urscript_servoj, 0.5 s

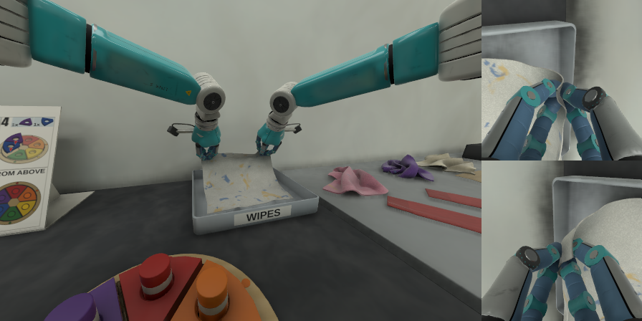R joints 90 30 -89 53 76 -45 -94, 730 -124 118, 63 13 -77, -68 57 -46, 0, tips 0 -6 124, 9 0 125, 0 6 128, -7 0 126. L joints 95 18 -91 51 -111 64 119, 688 71 117, 57 12 -81, 41 82 41, 0, tips 0 5 124, 8 0 125, 0 -7 125, -8 0 126. Torso joints 401. Base. Camera 171 -6 241, 96 -6 -27, -7 -100 0
servoj([1.5729, 0.5163, -1.5517, 0.9303, 1.3194, -0.7786, -1.6465]) # right
rq_move(255) # right
set_thumb([0.000, -0.006, 0.124]) # right
set_index([0.009, 0.000, 0.125]) # right
set_middle([0.000, 0.006, 0.128]) # right
set_ring([-0.007, 0.000, 0.126]) # right
servoj([1.6592, 0.3078, -1.5849, 0.8831, -1.9435, 1.1171, 2.0787]) # left
rq_move(255) # left
set_thumb([0.000, 0.005, 0.124]) # left
set_index([0.008, 0.000, 0.125]) # left
set_middle([0.000, -0.007, 0.125]) # left
set_ring([-0.008, 0.000, 0.126]) # left
set_torso([0.401])
set_base([0.000, 0.000, 0.0000])

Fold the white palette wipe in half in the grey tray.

servoj([1.5732, 0.5177, -1.5526, 0.9325, 1.3176, -0.7783, -1.6434]) # right
set_thumb([0.000, 0.013, 0.112]) # right
set_index([-0.018, 0.000, 0.105]) # right
set_middle([0.000, -0.029, 0.104]) # right
set_ring([0.023, 0.000, 0.104]) # right
servoj([1.6604, 0.3050, -1.5838, 0.8771, -1.9423, 1.1170, 2.0756]) # left
set_thumb([0.000, -0.015, 0.111]) # left
set_index([-0.019, 0.000, 0.105]) # left
set_middle([0.000, 0.023, 0.104]) # left
set_ring([0.022, 0.000, 0.103]) # left
set_base([0.000, 0.000, 0.0001])
